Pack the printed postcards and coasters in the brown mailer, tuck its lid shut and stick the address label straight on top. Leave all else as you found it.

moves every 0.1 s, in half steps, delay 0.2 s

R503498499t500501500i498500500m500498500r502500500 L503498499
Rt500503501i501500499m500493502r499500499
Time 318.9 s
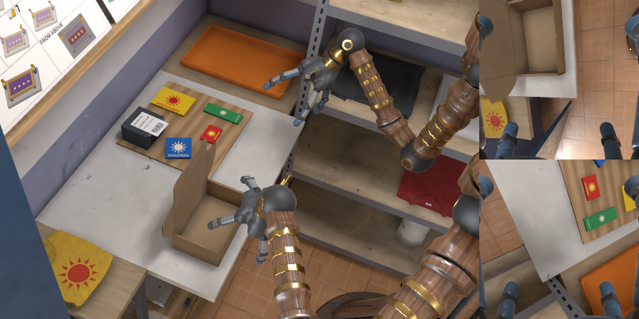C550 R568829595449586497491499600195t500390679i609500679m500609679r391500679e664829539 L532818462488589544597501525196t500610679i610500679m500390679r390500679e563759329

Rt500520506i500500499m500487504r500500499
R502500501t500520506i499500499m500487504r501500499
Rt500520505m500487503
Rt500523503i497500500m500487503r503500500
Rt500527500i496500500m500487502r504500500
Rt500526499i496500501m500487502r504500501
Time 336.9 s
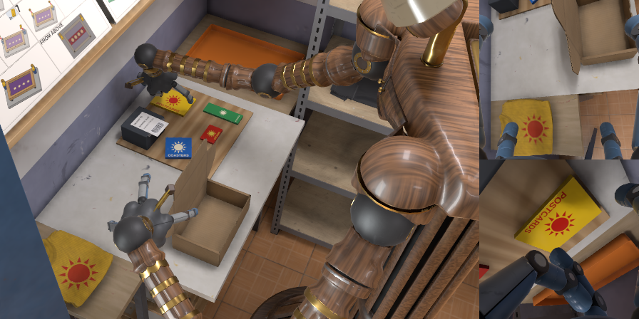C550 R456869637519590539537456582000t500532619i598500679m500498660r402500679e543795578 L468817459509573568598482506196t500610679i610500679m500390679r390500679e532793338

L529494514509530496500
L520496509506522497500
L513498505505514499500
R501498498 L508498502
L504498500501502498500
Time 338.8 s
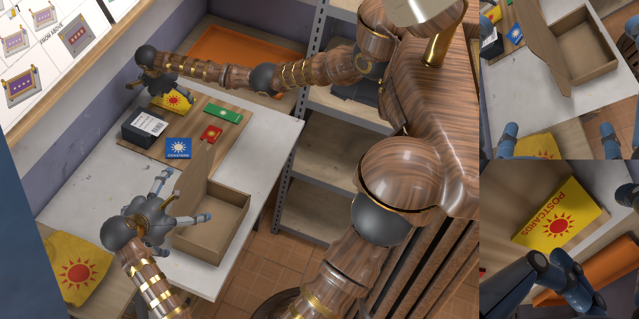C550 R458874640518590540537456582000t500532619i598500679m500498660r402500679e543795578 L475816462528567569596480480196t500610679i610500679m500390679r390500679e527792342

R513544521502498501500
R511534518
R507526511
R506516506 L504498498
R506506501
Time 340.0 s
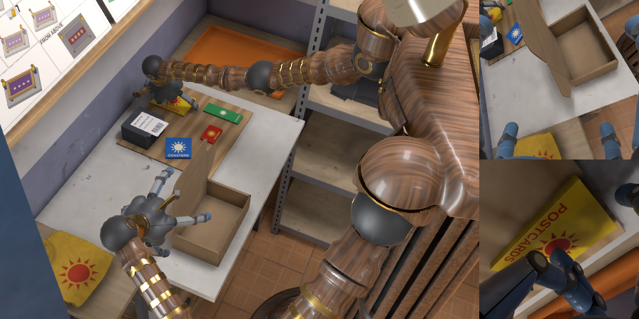C550 R461887646518590540537456582000t500532619i597500679m500498660r403500679e540793577 L475816462528567569596480480196t500610679i610500679m500390679r390500679e527792342

Ri487500501r513500501
Ri487500501r513500501
Rt500501500i487500501r513500501
Ri487500500r513500500
Rt500501501
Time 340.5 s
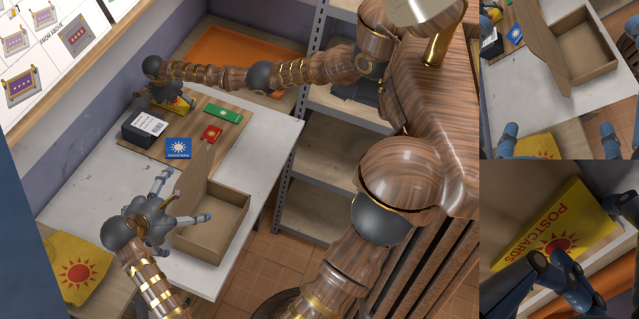C550 R461887646518590540537456582000t500532618i581500681m500497660r418500681e540793577 L475816462528567569596480480196t500610679i610500679m500390679r390500679e527792342

Rt500502502m500493496
hold
Rt500502503m500493495
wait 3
R502494497
R502492497
R503490499e493490508
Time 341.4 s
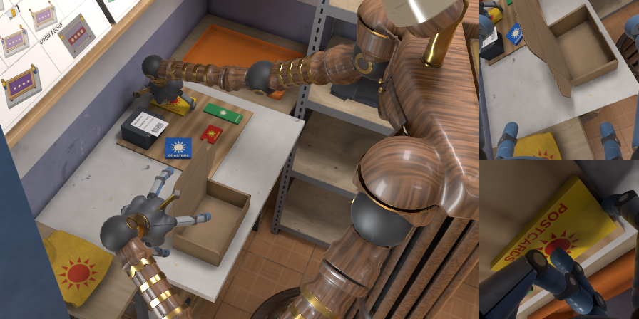C550 R461887646518590540537456582000t500534617i581500681m500498661r418500681e540793577 L475816462528567569596480480196t500610679i610500679m500390679r390500679e527792342

R503490499e493488508
R504490500
R503486495
R500480488
R496464479
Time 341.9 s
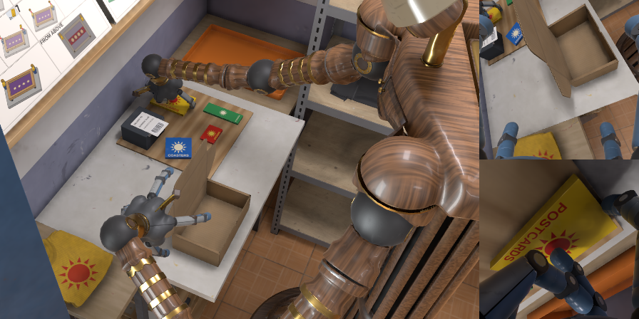C550 R461886646518590540537456582000t500534618i581500681m500498661r418500681e542793579 L475816462528567569596480480196t500610679i610500679m500390679r390500679e527792342

R491446472
R486426464
R486414460
R489424464
R492444474
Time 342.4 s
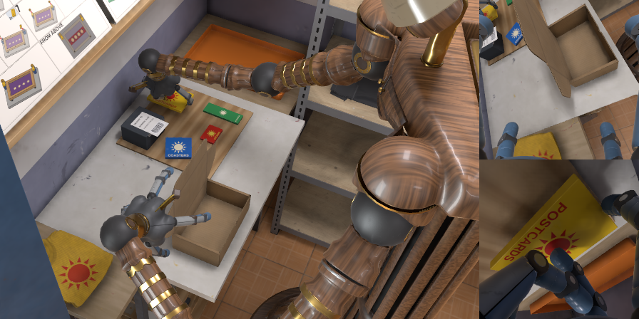C550 R458874640517590540537456582000t500534618i581500681m500498661r418500681e544796579 L475816462528567569596480480196t500610679i610500679m500390679r390500679e527793342

R496468486
hold
hold
hold
Re494484515
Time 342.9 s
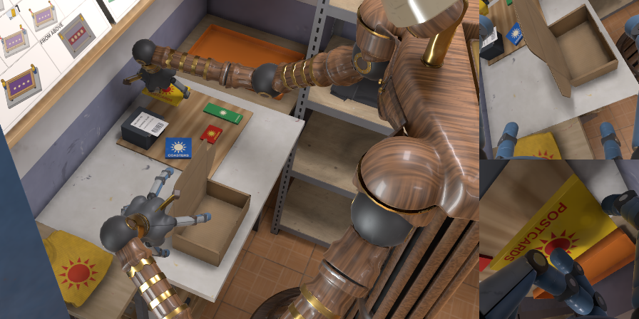C550 R456862635518590540537456582000t500534618i581500681m500498661r418500681e544796578 L475816462528567569596480480196t500610679i610500679m500390679r390500679e527793342

R501496498e495476525
Re495476525
R503496499e496476523
Re496476523
Re494478519
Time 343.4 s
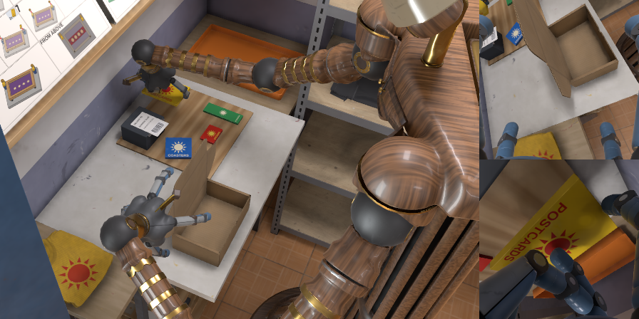C550 R455862635518590541537455582000t500534617i581500681m500498661r418500681e545792584 L475816462528567569596480480196t500610679i610500679m500390679r390500679e527793342

hold
hold
hold
B497501499
B487506494
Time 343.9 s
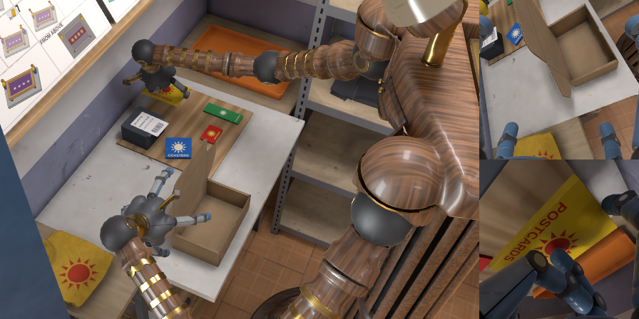C550 R455862635518590540537456582000t500534618i581500681m500498661r418500681e546790587 L475816462528567569596480480196t500610679i610500679m500390679r390500679e527793342

B473512486
R512490495499500502500 B461518480
B454521478
B453521478
B458518480
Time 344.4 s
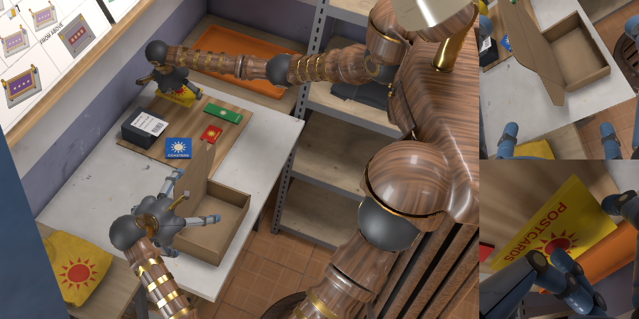C550 R476863635520590539541457580000t500534618i581500681m500498661r418500681e569791581 L487816462532567567595480476196t500610679i610500679m500390679r390500679e536793337

B469514484
B484508491
hold
R495504501
hold
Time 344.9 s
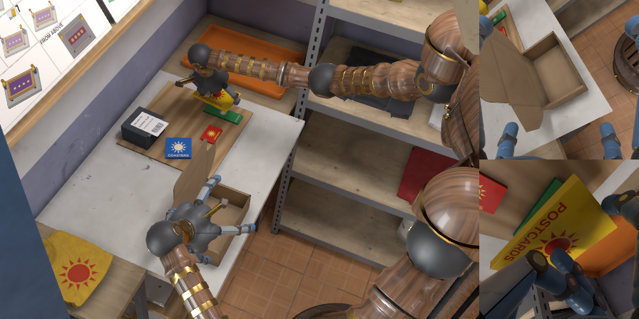C550 R503861632521590538545457578000t500534617i581500681m500498661r418500681e586790575 L504816458535567566593480470196t500610679i610500679m500390679r390500679e543792334

hold
hold
hold
hold
hold
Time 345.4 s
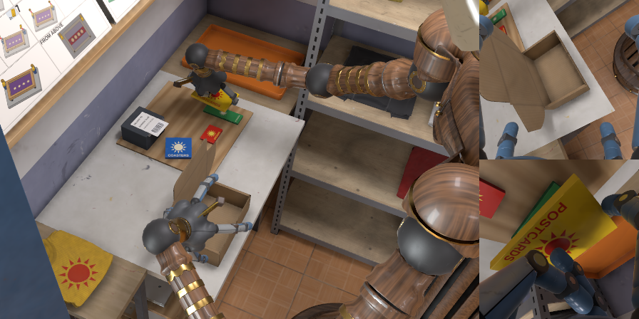C550 R502862632522590538545457578000t500534618i581500681m500498661r418500681e587790575 L503816459535567566593480470196t500610679i610500679m500390679r390500679e543793334

hold
hold
R510494487500494500500
R519492472497488501500
R527492453495478501500
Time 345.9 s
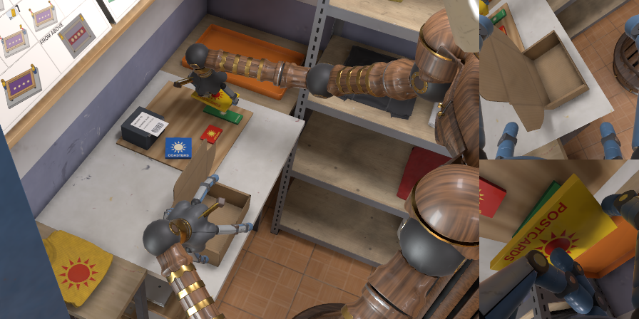C550 R502862632522590538545456578000t500534618i581500681m500498661r418500681e588791575 L503816459535567566593480470196t500610679i610500679m500390679r390500679e543792334

R535494439495470501500
R537494431496466500500
R539492428494464499500e564540486
R540492426491464499500e562534485
R540494426491464499500e560534479
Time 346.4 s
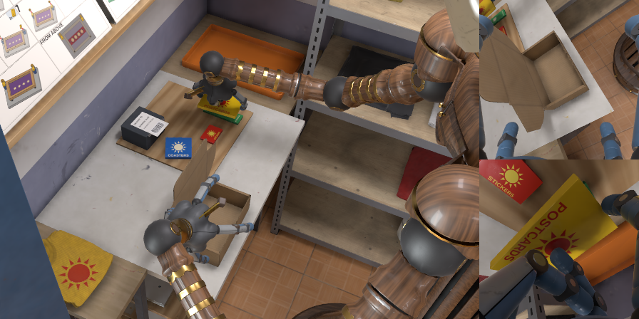C550 R509861617510592538523461589000t500534617i581500681m500498661r418500681e607804571 L503816459535567566593480470196t500610679i610500679m500390679r390500679e543793334

R541494424494464499500e556532475
R541494424494464499500e553530473
R539494423492464498500e551528472
R543496421492466498500e550526469
R547496414494468499500e552524465
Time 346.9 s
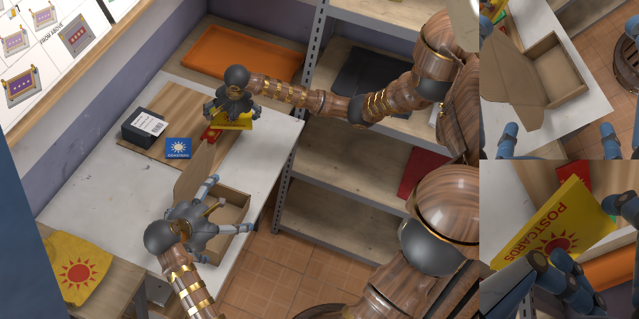C550 R518859598498594534494466594000t500534617i581500681m500498661r418500681e622812565 L503816459535567566593480470196t500610679i610500679m500390679r390500679e543792334

R550498409495468497500e553522464
R553500404496468495500e553518468
R551500403498468496500e553500500
R547500402498468496500e548470553
R541502404496468495500e530446589
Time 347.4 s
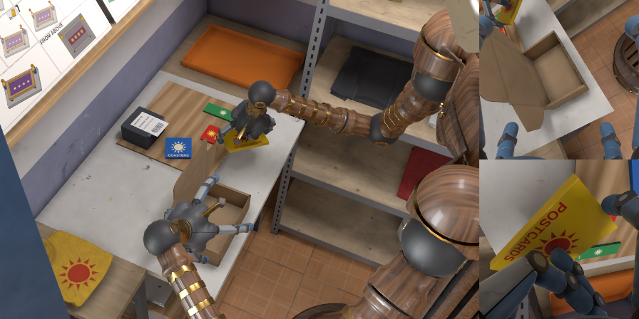C550 R530858574488595528464470588000t500534618i581500681m500498661r418500681e639819554 L503816459535567566593480470196t500610679i610500679m500390679r390500679e543792334

R522504405495468497500e494438595
R501504402497468498500e462454570
R483504398498466499500e445482528
R470504395500466500500e436504498
R462504397502468501500e433512485
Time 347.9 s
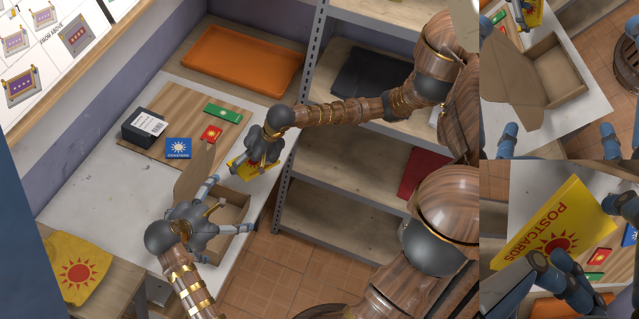C550 R536859547481595523439470573000t500534618i581500681m500498661r418500681e644808573 L503816459535567566593480470196t500610679i610500679m500390679r390500679e543792334

R457504402501470503500
R450504407501472505500
R441506413501474505500
R437506420501476505500
R441506429501478505500
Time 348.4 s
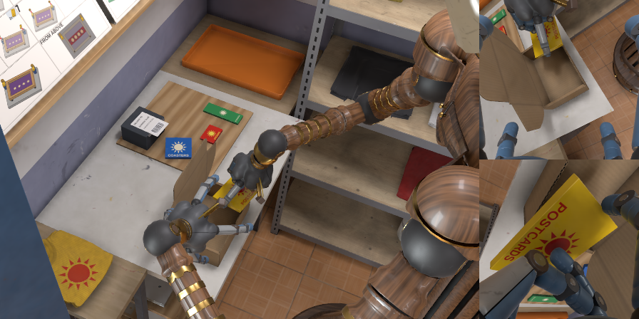C550 R524860519473595518420468551000t500534617i581500681m500498661r418500681e625810568 L503816459535567566593480470196t500610679i610500679m500390679r390500679e543792334

R457504446500484507500e452500479
R473500466499490506500
R489498487
R498498499499498502500
hold
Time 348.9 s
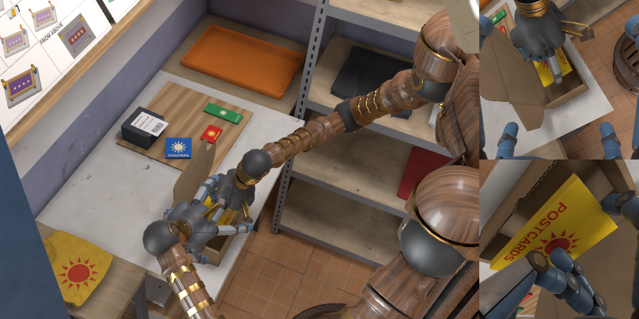C550 R509862501468594514414465536000t500534617i581500681m500498661r418500681e609812560 L503816458535567566593480470196t500610679i610500679m500390679r390500679e543792334

hold
hold
hold
R503498502
hold
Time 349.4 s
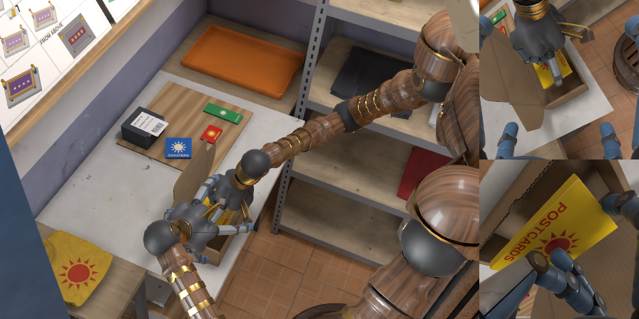C550 R509862502467594513414465536000t500534618i581500681m500498661r418500681e609812561 L503816459535567566593480470196t500610679i610500679m500390679r390500679e543792334

R503498502
hold
hold
hold
R499510502
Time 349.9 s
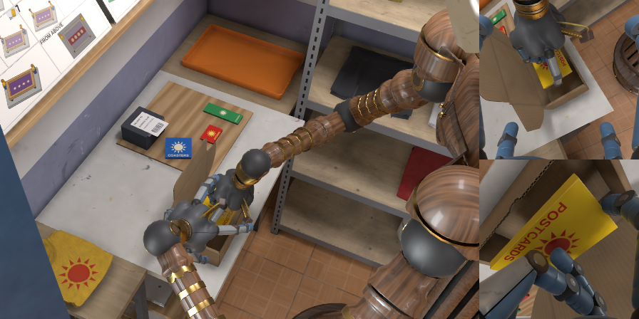C550 R509862502467593513414464536000t500534617i581500681m500498661r418500681e610812561 L503816459535567566593480470196t500610679i610500679m500390679r390500679e543792334

R494524506499500497500
R489542507497500494500
R484556507496500491500
R486564508498500492500
R490562506498500496500e492504491
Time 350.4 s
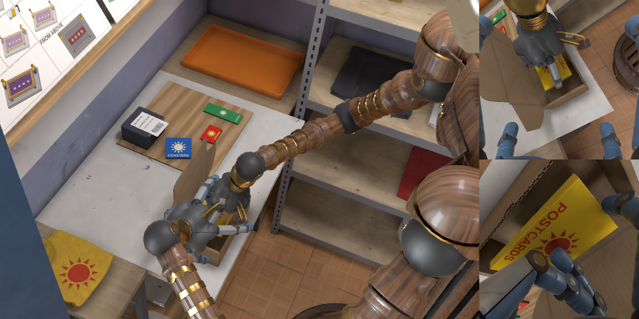C550 R507871503472595512412469536000t500534617i581500681m500498661r418500681e609813559 L503816459535567566593480470196t500610679i610500679m500390679r390500679e543792334

R493554505497500498500e494502494
R495542504498500499500
R499530502
R502522501
R502514501
